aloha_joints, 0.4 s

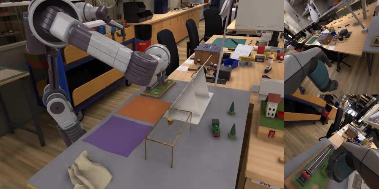R joints 62 55 -74 111 61 -49 10, 604 -148 941, 0 -1 -100, 68 73 -1, 23, tips 21 35 153, 34 80 155, 9 78 154. L joints 77 88 -74 130 60 -61 49, 522 403 1128, 0 0 -100, -100 0 0, 35, tips 21 -20 153, 21 -96 155, 9 -54 93. Torso joints 568. Base. Camera -97 -1350 1506, 38 82 -44, 90 -44 -3
[1.339, 1.541, -1.289, 2.265, 1.043, -1.066, 0.860, 0.29, 0.021, -0.020, 0.153, 0.021, -0.096, 0.155, 0.009, -0.054, 0.093, 1.087, 0.958, -1.291, 1.941, 1.066, -0.854, 0.179, 0.20, 0.021, 0.035, 0.153, 0.034, 0.080, 0.155, 0.009, 0.078, 0.154, 0.568, 0.000, 0.000, 0.000]

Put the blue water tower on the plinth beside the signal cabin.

[1.339, 1.541, -1.289, 2.266, 1.043, -1.066, 0.860, 0.29, 0.021, -0.020, 0.153, 0.022, -0.096, 0.155, 0.009, -0.055, 0.092, 1.084, 0.957, -1.292, 1.939, 1.063, -0.851, 0.179, 0.07, 0.022, 0.041, 0.152, 0.033, 0.075, 0.154, 0.009, 0.077, 0.153, 0.568, 0.000, 0.000, 0.000]
